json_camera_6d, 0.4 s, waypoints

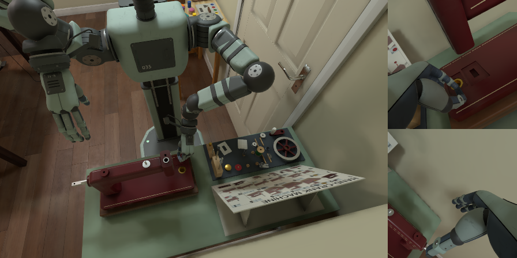R -249 -24 453, 0 53 85, 24 82 -51, 81, tips 13 -10 103, 18 89 104, 3 90 105, -11 90 102. L -59 117 825, -36 63 69, -30 -78 55, 7, tips 13 -25 104, 13 -52 105, 5 -38 53, -8 -36 47. Base. Camera 849, 0 -53 -85
{"right": {"position": [-0.249, -0.024, 0.453], "rotation": [0.971, -0.202, 0.125, 0.238, 0.824, -0.515], "gripper": 0.081, "thumb": [0.013, -0.010, 0.103], "index": [0.018, 0.089, 0.104], "middle": [0.003, 0.090, 0.105], "ring": [-0.011, 0.090, 0.102]}, "left": {"position": [-0.059, 0.117, 0.825], "rotation": [-0.887, 0.008, -0.462, -0.296, -0.778, 0.554], "gripper": 0.007, "thumb": [0.013, -0.025, 0.104], "index": [0.013, -0.052, 0.105], "middle": [0.005, -0.038, 0.053], "ring": [-0.008, -0.036, 0.047]}, "base": [0.000, 0.000, 0.000]}

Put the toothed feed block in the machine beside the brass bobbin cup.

{"right": {"position": [-0.249, -0.024, 0.453], "rotation": [0.971, -0.202, 0.126, 0.238, 0.823, -0.516], "gripper": 0.081, "thumb": [0.013, -0.010, 0.103], "index": [0.018, 0.089, 0.104], "middle": [0.003, 0.090, 0.105], "ring": [-0.011, 0.090, 0.102]}, "left": {"position": [-0.061, 0.119, 0.825], "rotation": [-0.914, 0.007, -0.406, -0.240, -0.815, 0.527], "gripper": 0.000, "thumb": [0.014, -0.034, 0.101], "index": [0.015, -0.045, 0.103], "middle": [0.005, -0.037, 0.054], "ring": [-0.008, -0.036, 0.047]}, "base": [0.000, 0.000, 0.000]}
